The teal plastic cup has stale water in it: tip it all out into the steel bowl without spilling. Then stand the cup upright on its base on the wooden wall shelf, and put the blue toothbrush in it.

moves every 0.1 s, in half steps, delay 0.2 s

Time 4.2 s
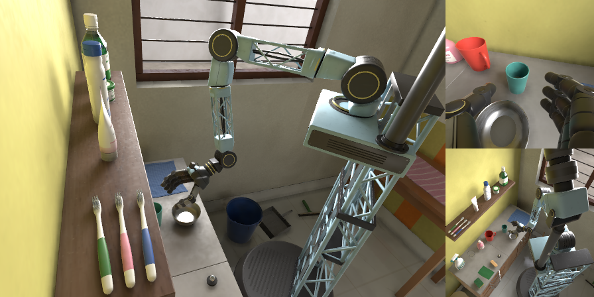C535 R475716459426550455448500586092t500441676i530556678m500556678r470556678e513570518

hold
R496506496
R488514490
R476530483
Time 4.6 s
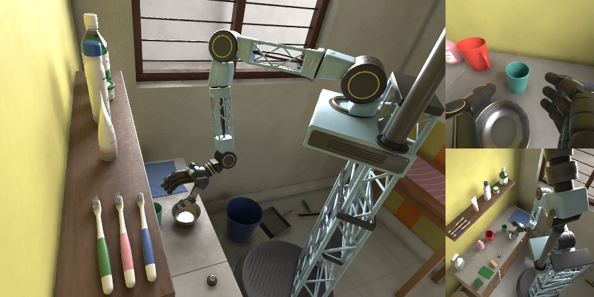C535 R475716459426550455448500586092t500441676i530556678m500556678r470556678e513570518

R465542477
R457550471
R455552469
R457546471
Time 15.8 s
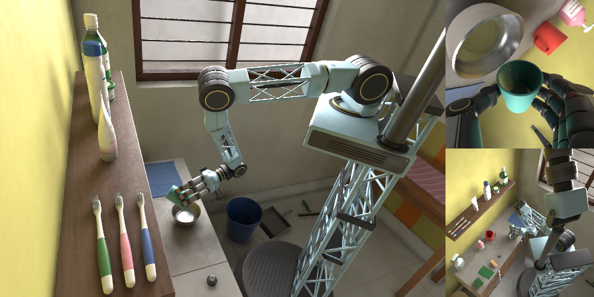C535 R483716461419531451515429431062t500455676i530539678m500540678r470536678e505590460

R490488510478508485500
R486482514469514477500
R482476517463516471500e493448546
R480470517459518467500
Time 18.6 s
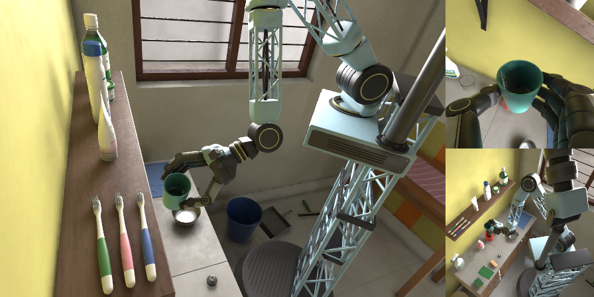C535 R487628384420553472450466579062t500455676i530539678m500540678r470536678e537487451

R523378469486524508500
R519376469484526508500
R513376466482528507500
R503382460480530503500
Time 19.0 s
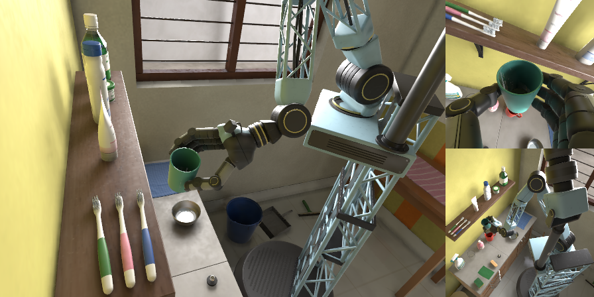C535 R492603378413546481466473590062t500455676i530539678m500540678r470536678e555471448

R486398446476532497500
R468416437474534493500
R456444433476528491500
R454468441480522491500
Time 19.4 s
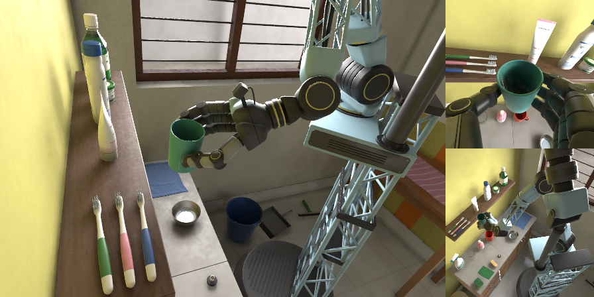C535 R490582368411545494487489599062t500455676i530539678m500540678r470536678e567464447

R465484463486514494500
R481490481492506498500
R496496494
hold
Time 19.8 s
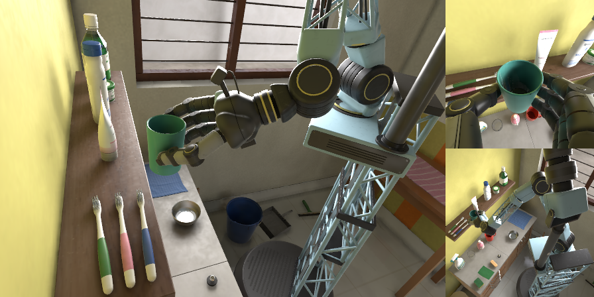C535 R483578359413549499499500600062t500455676i530539678m500540678r470536678e564466444

hold
hold
hold
hold
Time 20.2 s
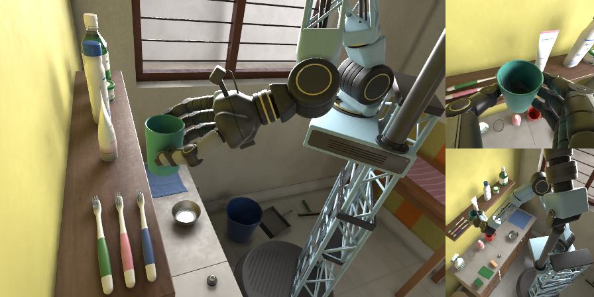C535 R483577359413549499498500600062t500455676i530539678m500540678r470536678e564467444

hold
R500500500
hold
hold
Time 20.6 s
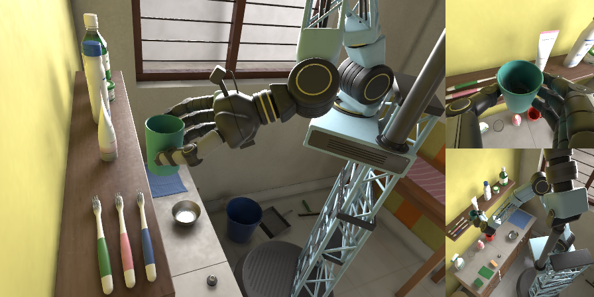C535 R483577359413549498498500600062t500455676i530539678m500540678r470536678e564467444

hold
hold
hold
hold
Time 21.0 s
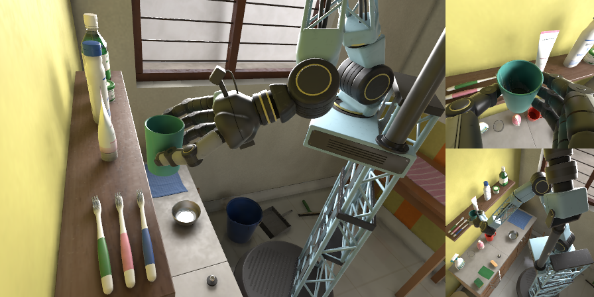C535 R483577359413549498498500600062t500455676i530539678m500540678r470536678e564467444

hold
R492500502500498500500
R480504505500494500500
R460508507500488500500
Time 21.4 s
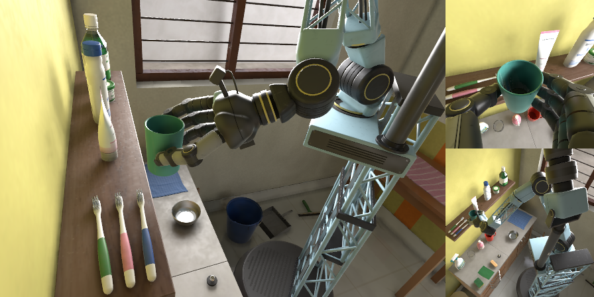C535 R483577359413549498498500600062t500455676i530539678m500540678r470536678e563467444

R444512510500482500500
R436514512500480500500
R438518512498480500500
R450522507498484500500
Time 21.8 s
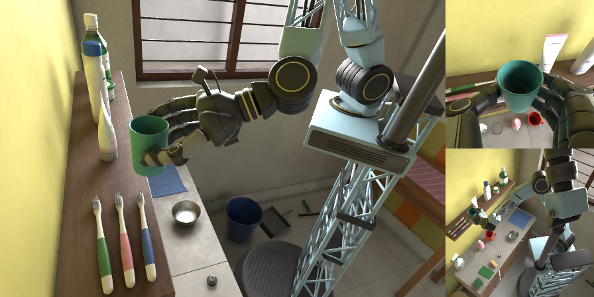C535 R472580360413549489487499599062t500455676i530539678m500540678r470536678e560468448

R464526505500490500500
R480524503
R490522502
R496516502
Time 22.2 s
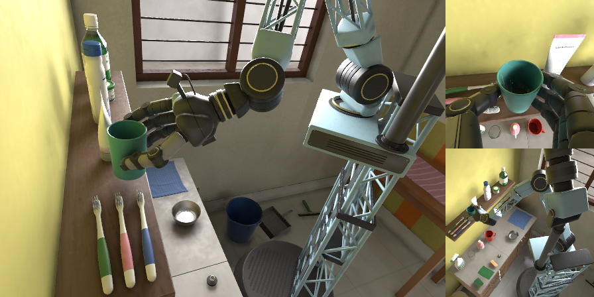C535 R464585360415549483480499598062t500455676i530539678m500540678r470536678e554471451

R500512500
R502508500
R502504500
hold
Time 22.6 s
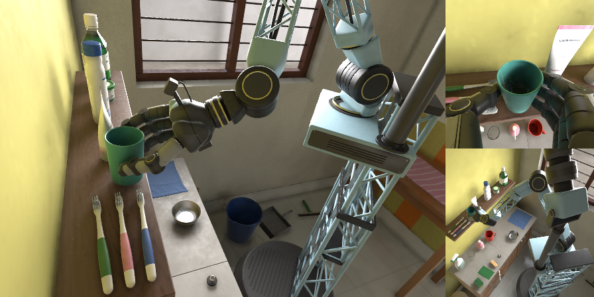C535 R464588360415549483480500598062t500455676i530539678m500540678r470536678e552473450

hold
R500502502
R500504500
R500504500
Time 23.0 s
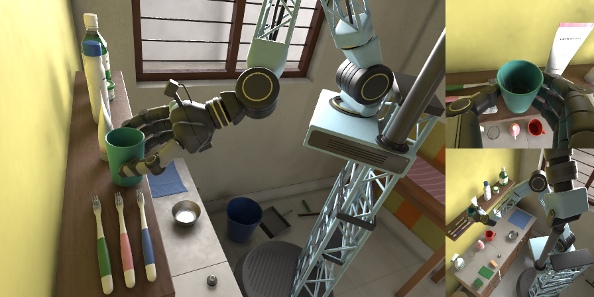C535 R464588360415549482480500598062t500455676i530539678m500540678r470536678e552473450

hold
hold
hold
hold
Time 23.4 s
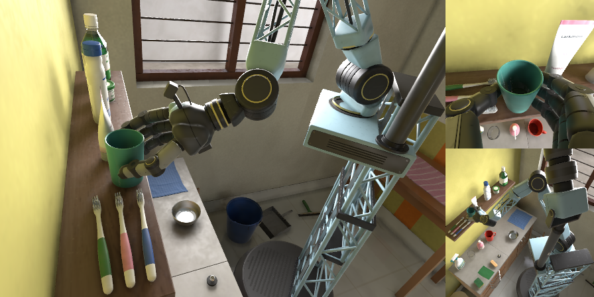C535 R464589360415549483480500598062t500455676i530539678m500540678r470536678e551474450

Rt500509499i500494499m500495499r500496499
Rt500503500i500498500m500498500r500498500
Rt500499500i500501500m500501500r500501500
hold
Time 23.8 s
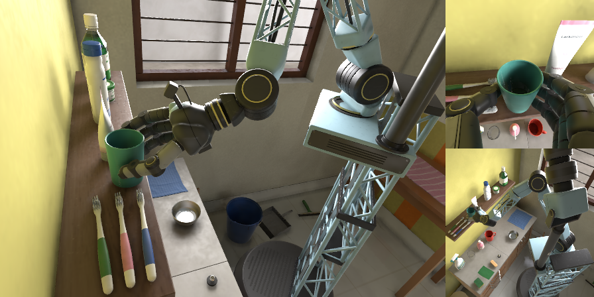C535 R464589360415549482480500598063t500455676i530539678m500541678r470537678e551474450

Rt500499500i500501500m500501500r500501500
Ri500501500m500501500r500501500
Rt500497500i500503500m500503500r500503500
Rt500493500i500508500m500507500r500509500
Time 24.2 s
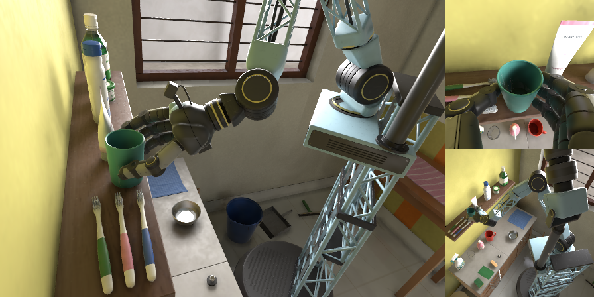C535 R464589360415549482480500598066t500453676i530541678m500542678r470538678e551474450

Rt500492500i500509500m500508500r500512500
Rt500495500
Rt500499500
hold
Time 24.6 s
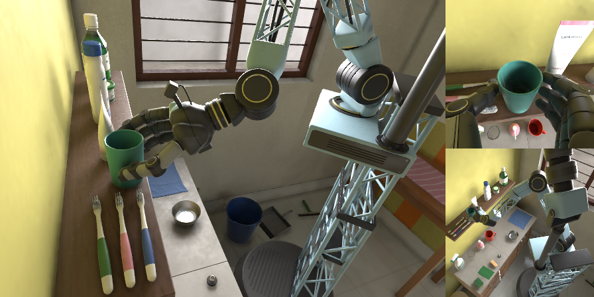C535 R464589360415549482480500598080t500446676i530549678m500549678r470548678e551474450

R502500502
R506496502
R514490504
R528482505
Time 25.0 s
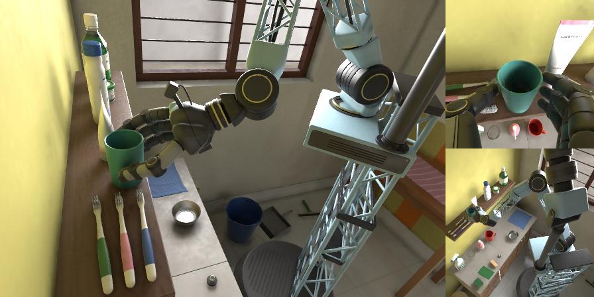C535 R464589360415549482480500598081t500446676i530550678m500550678r470550678e552473450

R540476509
R548468511
R554462510
R558454510500500500500
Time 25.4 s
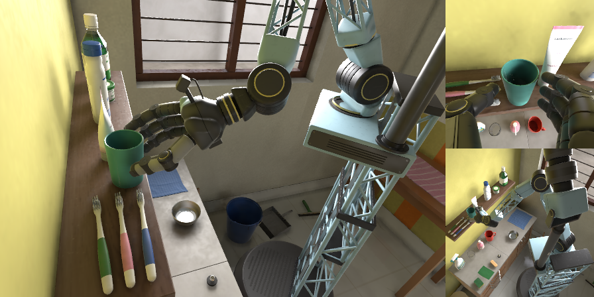C535 R471584362415549482480500598081t500446676i530550678m500550678r470550678e558468452

R558450512
R550452511
R540458509
R524472505
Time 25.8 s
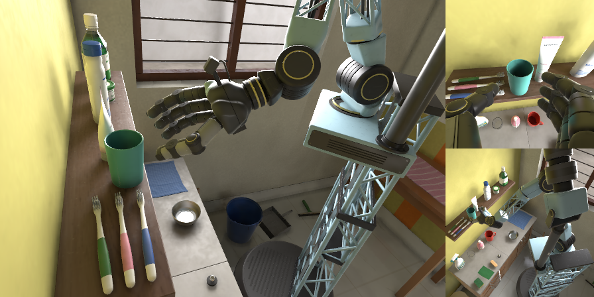C535 R483574364414548482480500598081t500447676i530550678m500550678r470550678e572460454

R512486502
R504496500500500500500
R500498500
hold
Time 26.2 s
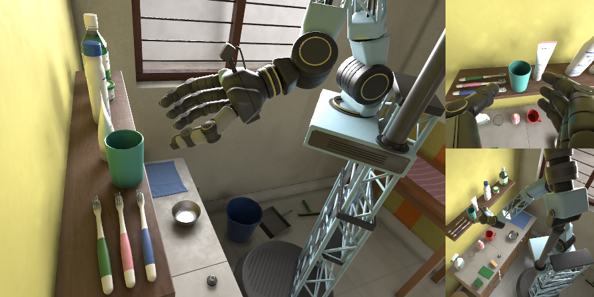C535 R486570365414549482480500598081t500447676i530550678m500550678r470550678e577457455

hold
hold
Ri500501500r500501500
Rt500495502i500511501m500506501r500510501
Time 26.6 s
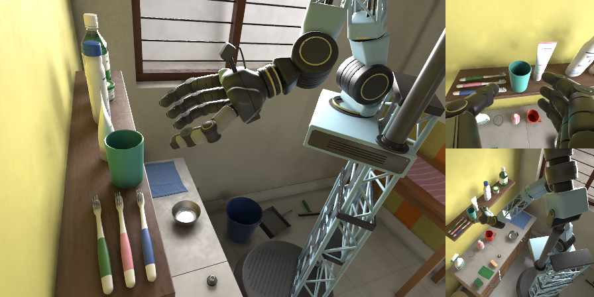C535 R486570365414549482480500598081t500447676i530550678m500550678r470550678e577457455

Rt500482504i500532500m500519503r500532500
Rt500473503i500550493m500529502r500553492
Rt500470499i500553484m500528499r500555484
Ri500538483m500522497r500535485
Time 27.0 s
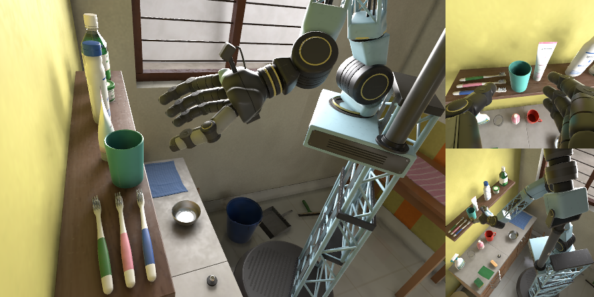C535 R486570365414549482480500598114t500431679i530581679m500568681r470581679e577457455

Ri500524485r500518489
Rt500492498i500513490r500512490
hold
R500500500t500499499i500504497m500499500
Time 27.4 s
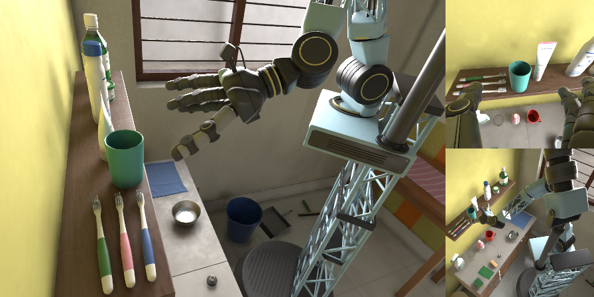C535 R486570365414549482480500598152t500411677i530621660m500590678r470619662e577457455

R498502496498504498500t500505499m500495500
R492504492496508494500t500509500m500492500
R486508484492514490500t500510499m500490499
R481514477488520486500t500510499m500490499
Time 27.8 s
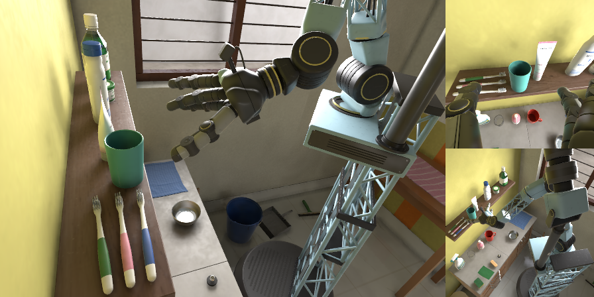C535 R486571364415550484482502598148t500414676i530626656m500585679r470624657e576458455

R479518471485526482500t500508500m500490500
R479522469485528480500t500507500m500490500
R483522466485530478500t500506500m500489500
R487522468485530476500t500506500m500489500e447536477
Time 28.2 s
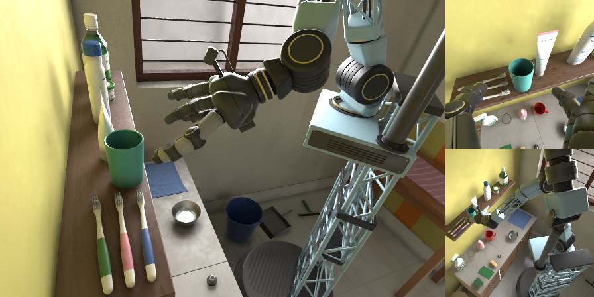C535 R482574359419558493500512599124t500424676i530625657m500572678r470624657e568463450

R489520468485528476500t500507499m500489500
R489520470485528478500t500507499m500489500
R489518470485528478500t500508500m500488500
R491514472485530476500t500508500m500488500
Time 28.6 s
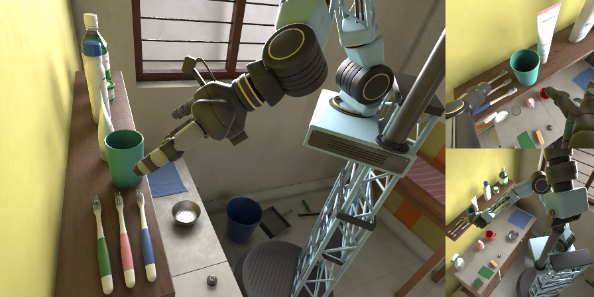C535 R479579353429570503524520595103t500432676i530625657m500558678r470624657e558470445

R491510474485530476500t500509500m500488495
R489508478483528478500t500509500m500489490
R489510480483528478500t500509500m500489485
R490508484483528478500t500509500m500490487
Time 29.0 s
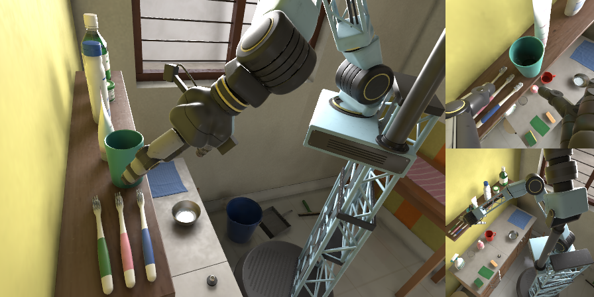C535 R478582347443581508547525585078t500441676i530625657m500542673r470624657e550477441

R488508484483528478500t500509497m500490492
R488508486483528478500t500510492m500490497
R490510488483528476500t500511487m500490499
R490512490485528476500t500511485m500490500
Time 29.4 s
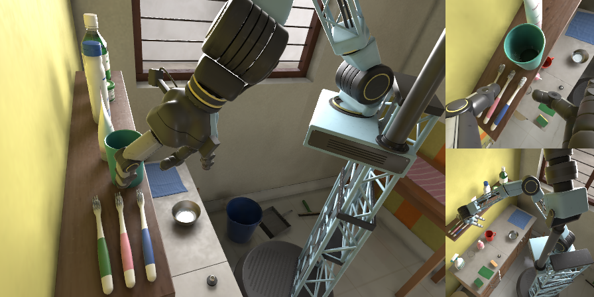C535 R476584343458590509567525570054t500452673i530625657m500529660r470624657e543483440

R490512490483526476500t500510489m500495500
R490512488483526476500t500509494m500496500
R492512488483526476500t500507498
R492510490485526476500t500506500m500498500
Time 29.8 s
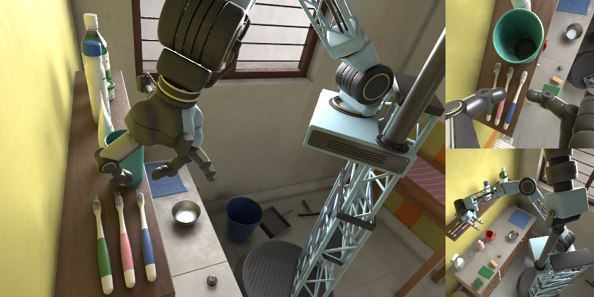C535 R474587341475597505583519552032t500466658i530625657m500521660r470624657e537491440

R492508490485522480500t500505501
R494506490488516484500t500506501
R498504494492510490500t500505500
R500502498496506494500t500505500
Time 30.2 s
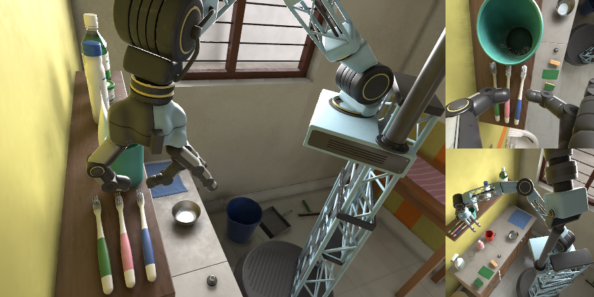C535 R473589338489599498592511537023t500473658i530625657m500519660r470625657e531497441

Rt500501499m500498499
Rt500504498i500497502m500493497r500496504
Rt500502500i500499500m500501500r500501500
Rt500502499i500499500m500498499r500499501
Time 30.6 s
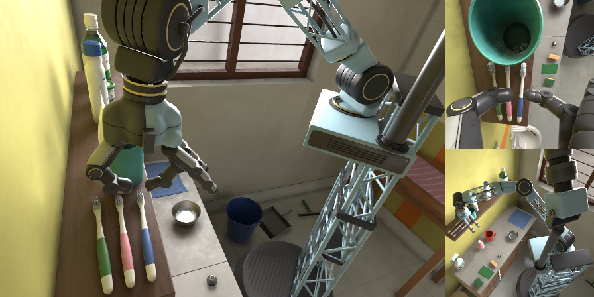C535 R473590338492600497594509534017t500477657i530624658m500517659r470624657e531498441

R500500500t500501501i500502498m500504502r500501499
R500506500m500502501r500502498
R502516500
R504528500500502500500
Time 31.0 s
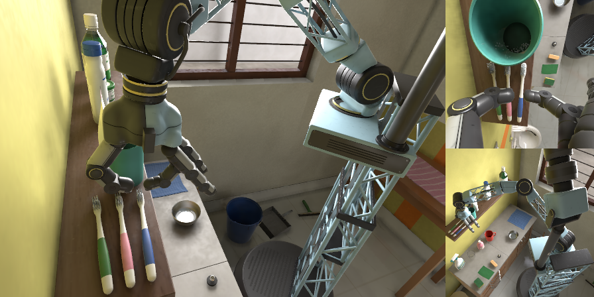C535 R473590338492600497594509534016t500478658i530624657m500518660r470622659e530498441

R504538500
R504540498500502500500
R502538498500502500500
R502530500
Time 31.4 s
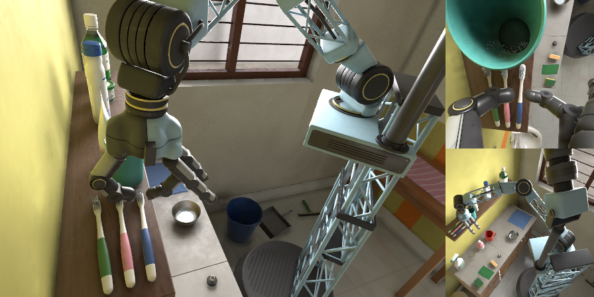C535 R474597338492600497594509533017t500479658i530624657m500519660r470623658e529500441

R502522500
R502514502
R500510500
R500506500
